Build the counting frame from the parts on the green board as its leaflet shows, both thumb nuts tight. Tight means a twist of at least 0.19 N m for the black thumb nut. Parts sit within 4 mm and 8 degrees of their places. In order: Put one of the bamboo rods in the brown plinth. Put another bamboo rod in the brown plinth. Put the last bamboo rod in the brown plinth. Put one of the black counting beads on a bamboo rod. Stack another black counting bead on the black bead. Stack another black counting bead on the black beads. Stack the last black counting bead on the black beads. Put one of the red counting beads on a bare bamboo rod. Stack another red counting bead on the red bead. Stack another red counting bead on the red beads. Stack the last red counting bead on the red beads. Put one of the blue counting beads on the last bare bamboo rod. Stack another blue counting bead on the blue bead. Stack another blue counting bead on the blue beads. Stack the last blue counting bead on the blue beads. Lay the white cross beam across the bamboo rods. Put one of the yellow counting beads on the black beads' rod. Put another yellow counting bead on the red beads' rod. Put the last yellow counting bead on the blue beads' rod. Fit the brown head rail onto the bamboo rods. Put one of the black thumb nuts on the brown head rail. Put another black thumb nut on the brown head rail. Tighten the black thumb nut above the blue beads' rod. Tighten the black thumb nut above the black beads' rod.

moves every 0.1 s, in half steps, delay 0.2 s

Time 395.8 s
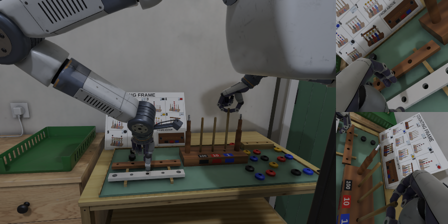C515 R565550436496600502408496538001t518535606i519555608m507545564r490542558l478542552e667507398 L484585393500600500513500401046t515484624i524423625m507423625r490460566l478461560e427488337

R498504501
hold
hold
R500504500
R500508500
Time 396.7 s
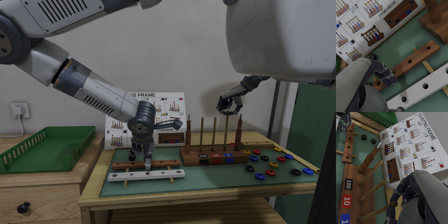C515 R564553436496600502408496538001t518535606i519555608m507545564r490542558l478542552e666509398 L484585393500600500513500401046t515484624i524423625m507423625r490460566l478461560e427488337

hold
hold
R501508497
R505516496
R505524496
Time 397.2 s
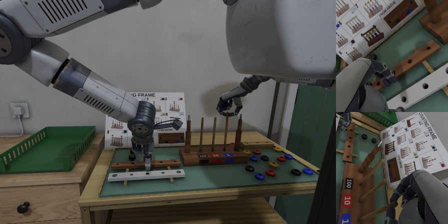C515 R564554436496600502408496538001t518535606i519555608m507545564r490542558l478542552e666509397 L484585393500600500513500401046t515484624i524423625m507423625r490460566l478461560e427488337

R504526498t500503499
R500522500t500501500i500499500
Rt500499500i500501500
Rt500497500i500503500
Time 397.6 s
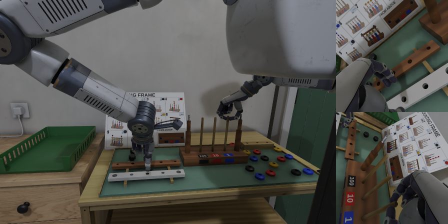C515 R565559435496600501408496538001t518534606i519555608m507545564r490542558l478542552e666510396 L484585393500600500513500401046t515484624i524423625m507423625r490460566l478461560e427488337

Rt500495500i499505500
Rt500491500i499511499m500499504r500500502l500499502
Rt500495500i499509499m500500506l501497503
Rt499499500i499505500m500500506r500499506l500499503
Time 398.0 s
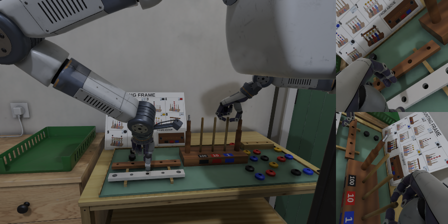C515 R565559435496600502408496538010t518529606i518562608m507545565r490542558l478541553e666511396 L484585393500600500513500401046t515484624i524423625m507423625r490460566l478461560e427488337

R500484500m500500505
R500454500t500501500m500499504r500499505l500500502
R501428502r500500502
R501422502r500500502l500500502
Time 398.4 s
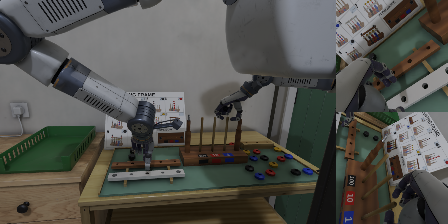C515 R565557435496600501408496538013t517527606i517567608m507544572r490541564l478540556e666510396 L484585393500600500513500401046t515484624i524423625m507423625r490460566l478461560e427488337

R500438500r500500501l500500502
R500466500
Rl501500501
hold
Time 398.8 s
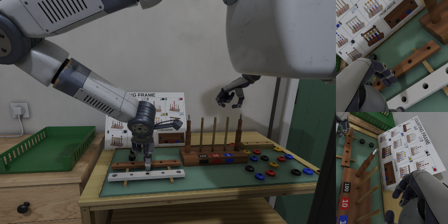C515 R565544436496600502408496538013t517527606i517567608m507544574r490540566l478540558e667506399 L484585393500600500513500401046t515484624i524423625m507423625r490460566l478461560e427488337

Rl501499501
hold
Rt500497504i500504506m499500505
Rt500487514i500516515m498505523
Rt500474517i504529516m498527543
Rt499467512i505530509m501552544
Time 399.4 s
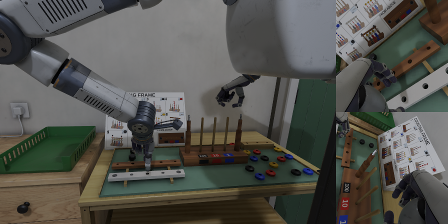C515 R565543436496600502408496538020t518523612i517574616m505543582r490540566l479539560e667505400 L484585393500600500513500401046t515484624i524423625m507423625r490460566l478461560e427488337

Rt499475503i503516501m502552526
Rt498488499i503509499m501537507
Rt498495499m500517500
hold
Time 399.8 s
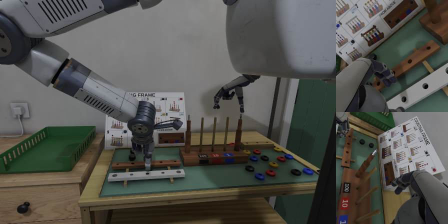C515 R565543436496600502408496538092t517491624i521602625m506595626r490540566l479539560e667505400 L484585393500600500513500401046t515484624i524423625m507423625r490460566l478461560e427488337

hold
R509512478t500506501i501495501m500497500
R520526455499500498500t500516501i500484501m500488499
R531544436t500515501i500485501m500489500
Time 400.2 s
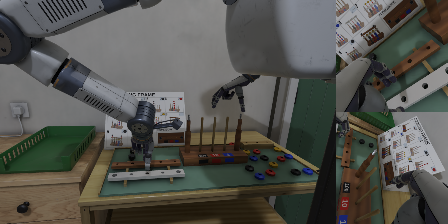C515 R565544434496600501408496538096t515490624i523605624m506606626r490540566l479539560e668506399 L484585393500600500513500401046t515484624i524423625m507423625r490460566l478461560e427488337

R537558429499500498500t500512500i500488500m500488500
R539572430499500498500t500512500i500488500m500488500
R539582439498500496500t500512500i500488500m500488500
R537590453t500506500i500495500m500488500
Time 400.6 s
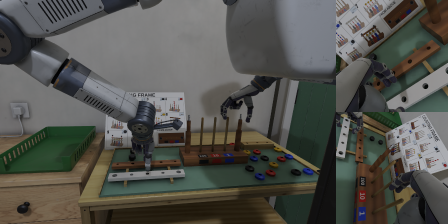C515 R572555421497600501408497538065t515508625i523586625m506589625r490540566l479539560e675508389 L484585393500600500513500401046t515484624i524423625m507423625r490460566l478461560e427488337

R534594466t500503500i500496500m500495500e521506461
R533600473499500498500t500502500m500495500
R533600477t500503500i500497500m500499500r500500499l500500499
R529586482499498498500t500502500i500499500m500498500r500500499l500501500
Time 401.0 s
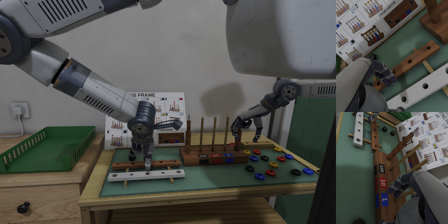C515 R579571414499600500408499538049t515515625i523578625m506579625r490540566l479539560e679509381 L484585393500600500513500401046t515484624i524423625m507423625r490460566l478461560e427488337

R523566487t500506499i500496499m500497499l500500499
R512538492501500497500t500500499i501500500m500499500r500500501l500500501
Rt500499500i500501500
hold
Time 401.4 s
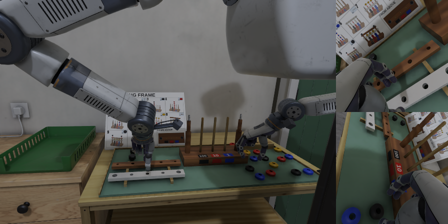C515 R584587410500600500407500538041t515519624i523575625m506576625r490540566l479539559e680511377 L484585393500600500513500401046t515484624i524423625m507423625r490460566l478461560e427488337

hold
hold
R498520501r500500499
R498540501t500501500
R498552501t500506500i500498500m500497500l500500499
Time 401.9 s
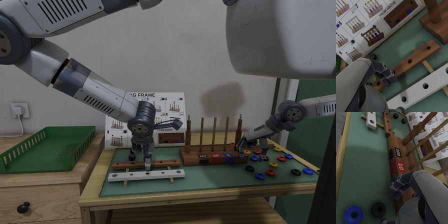C515 R584588410501600500408500538045t515517624i523577625m506577625r490540567l479539560e680512376 L484585393500600500513500401046t515484624i524423625m507423625r490460566l478461560e427488337

R500548500t500505500i500496500m500495500
R500532500t500505500i500495500m500495500
Rt500504500i500496500m500495500
Rt500504500i500496500m500495500
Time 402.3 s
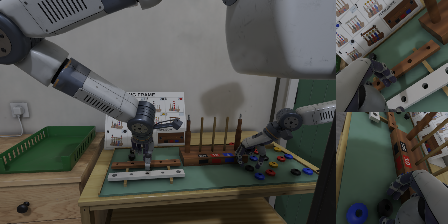C515 R584596411501600500408501538038t515521624i523575625m506574625r490540566l478539559e677516375 L484585393500600500513500401046t515484624i524423625m507423625r490460566l478461560e427488337

R500500500t500504500i500496500m500495500
Rt500504500i500496500m500495500
Rt500499500i500498500m501500500
Rt500505499m500498499
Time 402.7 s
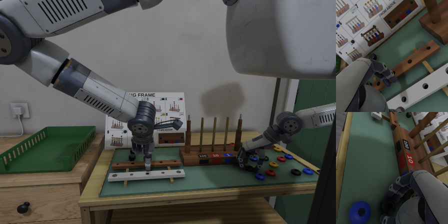C515 R584598411501600500408500538029t515525625i523569625m506568626r490540566l478539559e676516375 L484585393500600500513500401046t515484624i524423625m507423625r490460566l478461560e427488337

Rt501511497i500496499m500496498r500500497l501501498
Rt501516496i499494499m500493498
R498486501t501514496i499494498r500500497l501500497
R496458502t501514497i499492498m500493498r500500497l500500498
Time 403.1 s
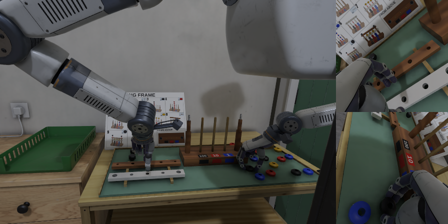C515 R584598411501600500408500538027t515526624i524569625m506567625r490540565l479539559e676516375 L484585393500600500513500401046t515484624i524423625m507423625r490460566l478461560e427488337

R488428503l500500498
R478406506500502500500r500500497l500500498
R463400511l500501498
R447400515498504501500r500501497l500501498
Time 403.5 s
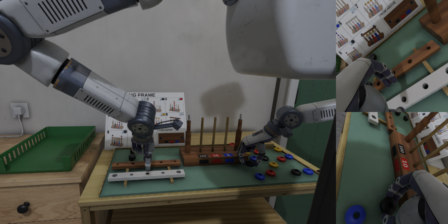C515 R583591411501600500408500538026t515527624i524569625m506567625r490540561l479540555e678514376 L484585393500600500513500401046t515484624i524423625m507423625r490460566l478461560e427488337

R434408519498504501500
R428412521500504500500r500501498l500501498
R424418526500504500500
R421424529500504500500
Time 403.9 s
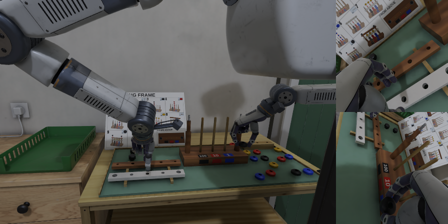C515 R571569414500600500409500541026t515527624i524568625m506567625r490541558l478541553e672515384 L484585393500600500513500401046t515484624i524423625m507423625r490460566l478461560e427488337

R417430536500504500500r499501499l500500499e417510567
R414438544500504500500e411504568
R413446551500504500500e407498565
R414454553500504500500r500502499
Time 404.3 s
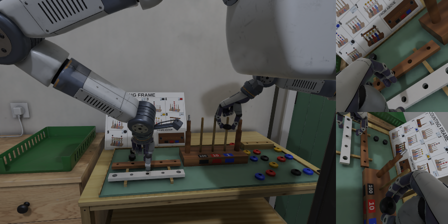C515 R558556419500600500410500543026t515527624i524568625m506567625r490541557l478542551e660518393 L484585393500600500513500401046t515484624i524423625m507423625r490460566l478461560e427488337

R427468546500504500500
R449492532
R475506517
hold
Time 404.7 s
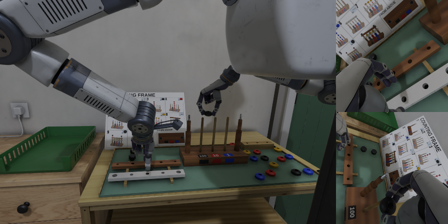C515 R541546429500600500411501545026t515527624i524568625m506567625r490543556l478542551e642517405 L484585393500600500513500401046t515484624i524423625m507423625r490460566l478461560e427488337

hold
R500500500
hold
hold
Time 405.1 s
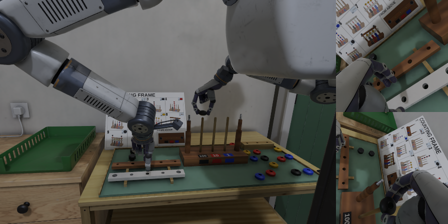C515 R538547431500600500411501546026t515527624i524568625m506567625r490543556l478542551e639517406 L484585393500600500513500401046t515484624i524423625m507423625r490460566l478461560e427488337

R501506502
R503512501
R503520501
R502526499
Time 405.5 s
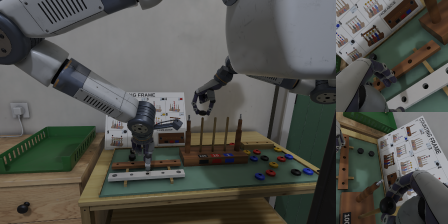C515 R537547431500600500411500546026t515527624i524568625m506567625r490543556l478542551e639517406 L484585393500600500513500401046t515484624i524423625m507423625r490460566l478461560e427488337

R500546500
R500564500
R500574500
R500572500t502510498i499495499m500494498
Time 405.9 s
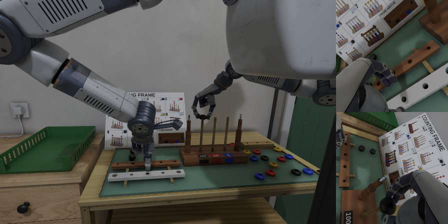C515 R538553431500600500411500546026t515527624i524568625m506567625r490543556l478542551e639519404 L484585393500600500513500401046t515484624i524423625m507423625r490460566l478461560e427488337

R500548500t501504499i500498499m500498499
R500524500t500499500i500501500m500501500
Rt499497500i500503500m500504500
Rt499495500i500505500m500505500
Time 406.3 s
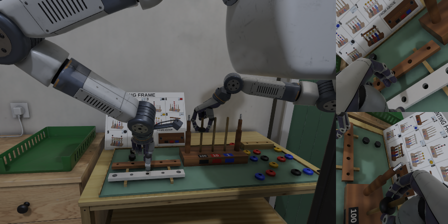C515 R538566432500600500411500546027t516526624i524569625m507567625r490543556l478542551e639523400 L484585393500600500513500401046t515484624i524423625m507423625r490460566l478461560e427488337

Rt499491500i500509500m500509500r500498504l501499504
Rt500493500i500505500l500499503
Rm500504500r500498507l501498506
Rr500499504l500499503
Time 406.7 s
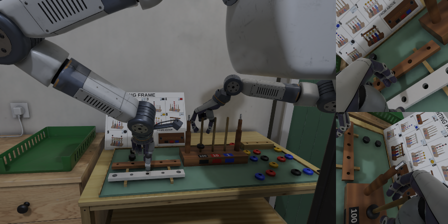C515 R538567432500600500411500546042t515519625i524576625m507575625r490542558l478541553e639523399 L484585393500600500513500401046t515484624i524423625m507423625r490460566l478461560e427488337

R500482500500502500500r500500504l500500503
R500454500r500500502l500500502
R501420502500504500500r500500502
R503398501500504500500r500500502
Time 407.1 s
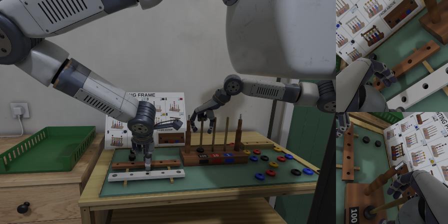C515 R538566431500600500411500546045t515516624i524577625m507577625r490541563l478540557e639523400 L484585393500600500513500401046t515484624i524423625m507423625r490460566l478461560e427488337

R522404494500504500500l501500501e517468525
R552438484500506500500r500499501e547476506
R584476475500508500500
R602504468500508500500
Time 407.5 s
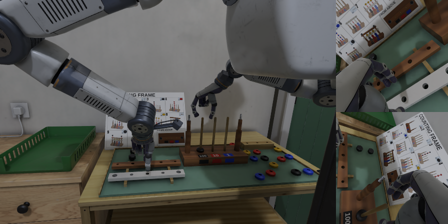C515 R540547431500600500413500549045t515516624i524577625m507577625r490541566l479539559e643517404 L484585393500600500513500401046t515484624i524423625m507423625r490460566l478461560e427488337

R612516466500506500500
R617522466499506498500
R616522473499508498500
R615524480499508498500
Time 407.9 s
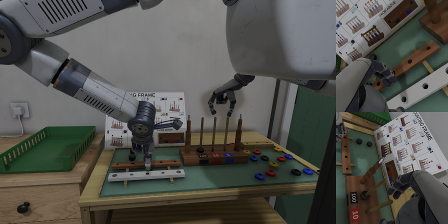C515 R558547426500600500415499553045t515516624i524577625m507577625r490540566l479539559e659516397 L484585393500600500513500401046t515484624i524423625m507423625r490460566l478461560e427488337

R614524496500508500500
R615526513498508501500
R612528530498508501500
R609534543499508498500
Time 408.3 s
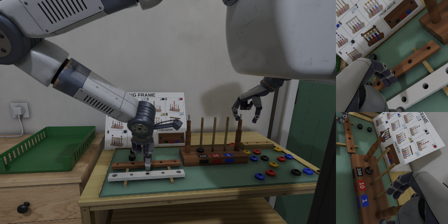C515 R584552422500600501418500558045t515516624i524577625m507577625r490540566l479539559e685503380 L484585393500600500513500401046t515484624i524423625m507423625r490460566l478461560e427488337

R594550543500508500500
R576574539500510500500
R552598526500508500500
R527612514500508500500
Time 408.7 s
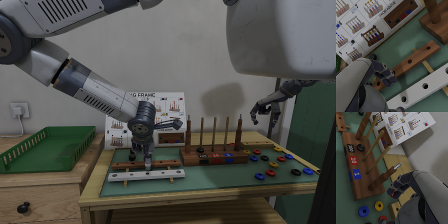C515 R603558429500600500421500562045t515516624i524577625m507577625r490540566l479539559e692494374 L484585393500600500513500401046t515484624i524423625m507423625r490460566l478461560e427488337

R509608505500506500500
R502596499502506499500e475544499
R499566498502504499500e481530498
R499530498
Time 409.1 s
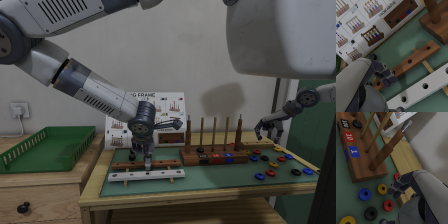C515 R610582433500600499425500566045t515516624i524577625m507577625r490540566l479539559e689502372 L484585393500600500513500401046t515484624i524423625m507423625r490460566l478461560e427488337

R500508500
hold
hold
R500518500
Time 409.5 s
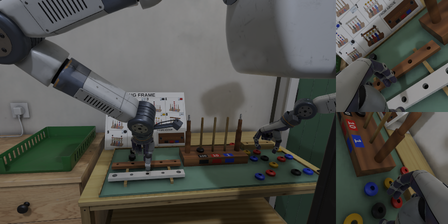C515 R610588432500600500426500567045t515516624i524577625m507577625r490540566l479539559e688504372 L484585393500600500513500401046t515484624i524423625m507423625r490460566l478461560e427488337

R500538500t500501500m500499500
R500552500t500506499i500498500m500497499r500500499
R500548500t500505500i500496500m500495500r500501500
R500532500t500505500i500495500m500495500
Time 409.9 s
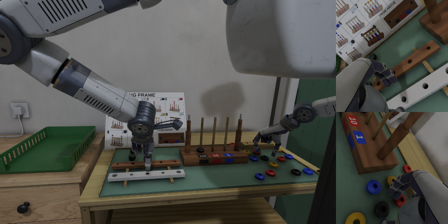C515 R610593432500600500426500567045t515517624i524577625m507576625r490540566l479539559e686506372 L484585393500600500513500401046t515484624i524423625m507423625r490460566l478461560e427488337

R500514500t500503500i500496500m500496500
Rt500504500i500496500m500495500
R500500500i500496500m500495500
Rt500503500i500496500m500495500
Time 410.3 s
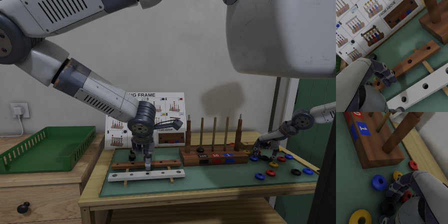C515 R610598432500600500426500567033t515523624i524571625m507571625r490541566l479539559e684509372 L484585393500600500513500401046t515484624i524423625m507423625r490460566l478461560e427488337

Rt500499500i500496500m499500500
Ri500496500m500501500
Ri500495500
Rt500505499i499500500m500497499
R500484500t500508499i499499500m500495499r500500498l500500498
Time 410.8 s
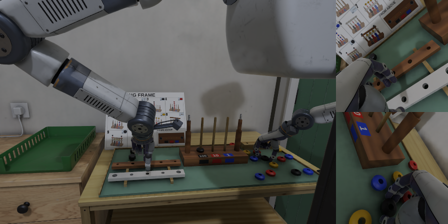C515 R610598432500600500426500567030t515523624i524566625m506569626r490541566l479539559e684509372 L484585393500600500513500401046t515484624i524423625m507423625r490460566l478461560e427488337

R500454500i499499499r500500497
R500420500i500498499m500495499l500500497
R500396500500498500500t500507498i500497499m500494498r500500497
R493384499t500509498r500500497l501501498
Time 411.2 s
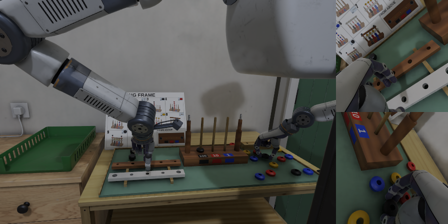C515 R610594432500600500426500567026t516525624i523565625m506568626r490541564l479539558e685507371 L484585393500600500513500401046t515484624i524423625m507423625r490460566l478461560e427488337

R484382494499496498500t500511497i500497499m500493497r500500497l501501498
R467384492t500512497i499496499r500500497l500501498
R450396484t500513497m499492497l500500498
R429412477498498501500t500514497i499495499r500501497l500500498
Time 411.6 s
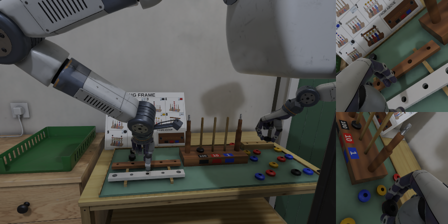C515 R609572432500600501425500566025t516525624i524564625m507567625r490541561l479540555e691497372 L484585393500600500513500401046t515484624i524423625m507423625r490460566l478461560e427488337

R411430472498496501500l500501498
R398448469
R392466465500496500500m500491497r499501499l500501499
R384478467t500511497i500497499m500492497r499501499e413572555
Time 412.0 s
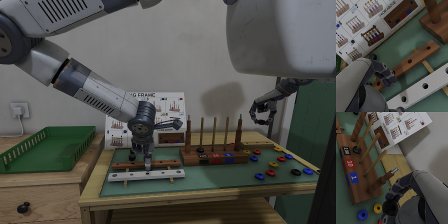C515 R595554428500600500424500565025t515526624i523564625m506567625r490541558l479541552e689499377 L484585393500600500513500401046t515484624i524423625m507423625r490460566l478461560e427488337

R384484476500498500500t500509498i500498499m500493498l500500499
R381488489500498500500r500501499
R381490502500496500500
R383494519
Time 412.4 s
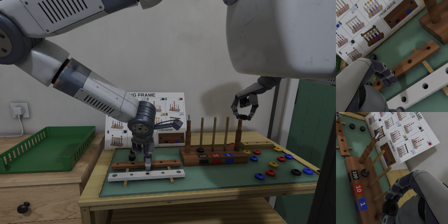C515 R570548421500600500423500563025t515526624i524564625m506568625r490542556l478542551e666516390 L484585393500600500513500401046t515484624i524423625m507423625r490460566l478461560e427488337

R386496535500496500500
R399498544
R417500545501498502500t500510498i499497500
R446502535t500512497i499496499m500492497
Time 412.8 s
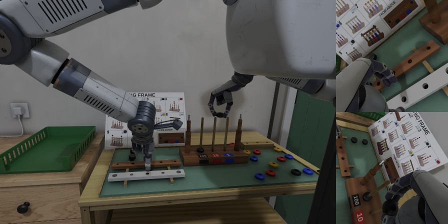C515 R547547426501600500421501561025t515526624i524564625m506568625r490543556l478542551e643521400 L484585393500600500513500401046t515484624i524423625m507423625r490460566l478461560e427488337

R476500518t500513497i499495499m500491497
hold
hold
hold
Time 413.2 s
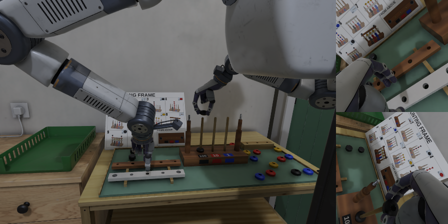C515 R537547431500600500421501561025t515526624i523564625m506567625r490543556l478542551e636521403 L484585393500600500513500401046t515484624i524423625m507423625r490460566l478461560e427488337

hold
Rt500511497i500497499m500492497
R499504498t499509498i500498500m500493498
R495510494
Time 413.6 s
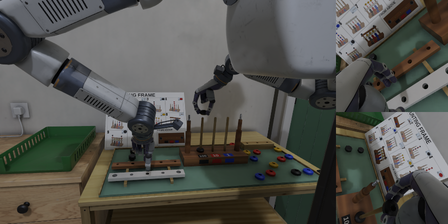C515 R537547431500600500421500561025t515526624i523564625m506567625r490543556l478542551e636521403 L484585393500600500513500401046t515484624i524423625m507423625r490460566l478461560e427488337

R494518492
R496522495
R499536498
R500556500
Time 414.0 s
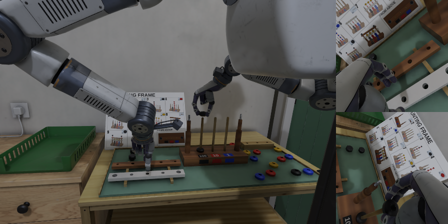C515 R537549430500600500421500561025t515526624i524564625m506568626r490543556l478542551e635522401 L484585393500600500513500401046t515484624i524423625m507423625r490460566l478461560e427488337

R500572500e507514483
R502576499e507514481
R501558502t500505499i500499499m500496499
R500534500t501500500i500501500m500499500
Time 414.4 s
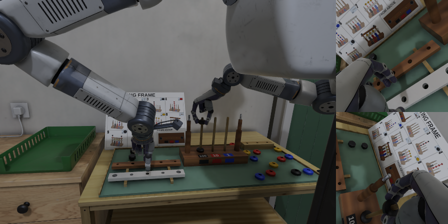C515 R536561430500600500421500561025t515526624i524564625m506568626r490543556l478542551e637525398 L484585393500600500513500401046t515484624i524423625m507423625r490460566l478461560e427488337

Rt500498500i500502500m500502500
R500502500t500496500i500504501m500504500
Rt499491500i500512500m500510499r500499502l500499501
Rt500493500i500510500m500508499r500497503l501497503
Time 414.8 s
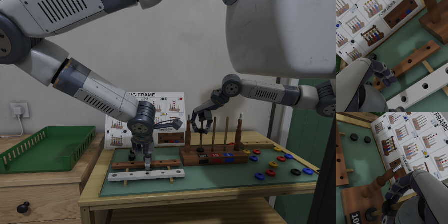C515 R536567430500600500421500561029t515524624i524566625m506569626r490543556l478542551e637526396 L484585393500600500513500401046t515484624i524423625m507423625r490460566l478461560e427488337

Rt500496500m500504500r500498506l501498505
Rr500499504
R500498500l500500502
R500474500r500500502l500500502
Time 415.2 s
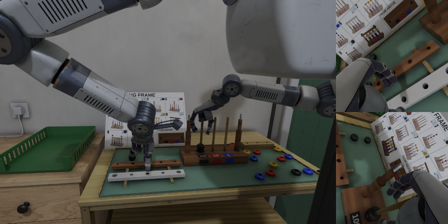C515 R537567430500600500421500561045t515517624i524576626m506577625r490540561l479539555e637526396 L484585393500600500513500401046t515484624i524423625m507423625r490460566l478461560e427488337

R500444500500498500500r500500502
R504412500r500500502
R511398495500496500500r500500502l501500502
R537416484499496498500r500500502
